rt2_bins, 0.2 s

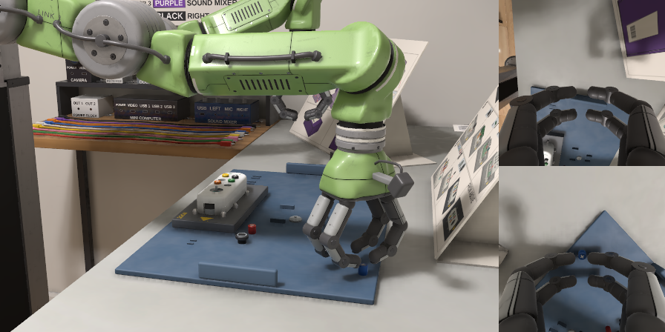R 624 -176 19, 0 0 -100, -72 -69 0, 15, tips 19 -16 131, 18 16 130, -18 16 130, -18 -16 130. L 455 313 109, 0 0 -100, 98 18 0, 14, tips 19 15 131, 18 -15 131, -18 -14 131, -18 14 130. Base. Camera 692 -898 331, -27 93 -25, 96 28 -1

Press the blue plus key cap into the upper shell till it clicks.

0 128 128 127 128 128 128 224 128 128 128 128 128 128 128 128 128 128 128 128 128 128 128 128 128 128 227 128 128 128 128 128 128 128 128 128 128 128 128 128 128 128
